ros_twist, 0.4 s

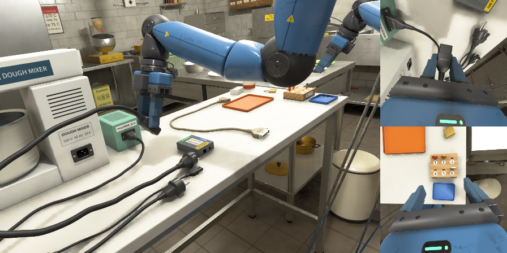R 408 -325 134, 50 13 -86, 27 -96 1, 94. L 437 414 125, -7 32 -94, -97 -26 -2, 33. Base. Camera -146 656 343, 79 -49 -37, -56 -82 -11

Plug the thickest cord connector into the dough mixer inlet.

right_twist: {linear: {x: 0.000, y: 0.000, z: 0.000}, angular: {x: 0.00, y: 0.00, z: 0.00}}
right_gripper: {position: 0.094}
left_twist: {linear: {x: -0.006, y: 0.065, z: 0.033}, angular: {x: 0.40, y: 0.01, z: 0.46}}
left_gripper: {position: 0.000}
cmd_vel: {linear: {x: 0.000, y: 0.000}, angular: {z: 0.000}}
